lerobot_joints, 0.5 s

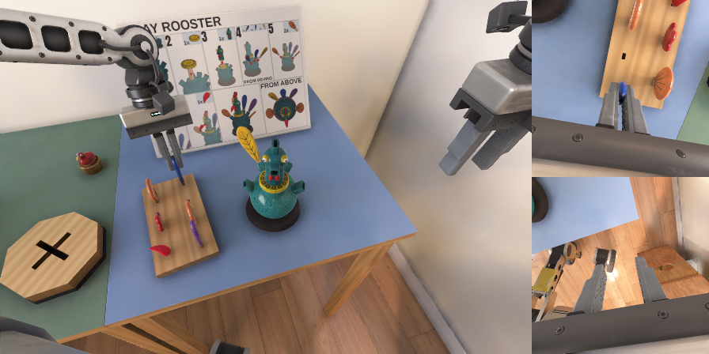R joints 130 43 -121 114 -64 78 -145, 390 -175 231, 0 0 -100, 42 -91 0, 37. L joints 103 52 -123 88 -61 76 62, 422 278 83, -28 -22 -93, -60 80 0, 6. Torso joints 358. Base. Head 13 50. Camera 115 18 466, 62 15 -77, 23 -97 0
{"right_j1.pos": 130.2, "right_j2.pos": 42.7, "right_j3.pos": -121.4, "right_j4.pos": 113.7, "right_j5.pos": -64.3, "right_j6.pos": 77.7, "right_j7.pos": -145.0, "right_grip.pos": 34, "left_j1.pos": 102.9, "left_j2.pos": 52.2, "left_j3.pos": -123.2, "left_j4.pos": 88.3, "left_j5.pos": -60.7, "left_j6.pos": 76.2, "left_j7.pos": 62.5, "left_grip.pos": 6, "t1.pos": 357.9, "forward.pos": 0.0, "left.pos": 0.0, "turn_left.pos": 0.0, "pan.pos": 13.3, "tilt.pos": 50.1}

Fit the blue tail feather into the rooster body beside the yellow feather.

{"right_j1.pos": 130.2, "right_j2.pos": 42.7, "right_j3.pos": -121.4, "right_j4.pos": 113.7, "right_j5.pos": -64.3, "right_j6.pos": 77.7, "right_j7.pos": -145.0, "right_grip.pos": 34, "left_j1.pos": 108.4, "left_j2.pos": 51.0, "left_j3.pos": -120.9, "left_j4.pos": 87.5, "left_j5.pos": -56.3, "left_j6.pos": 83.1, "left_j7.pos": 71.7, "left_grip.pos": 0, "t1.pos": 357.9, "forward.pos": -0.1, "left.pos": 0.0, "turn_left.pos": 0.0, "pan.pos": 13.3, "tilt.pos": 50.1}
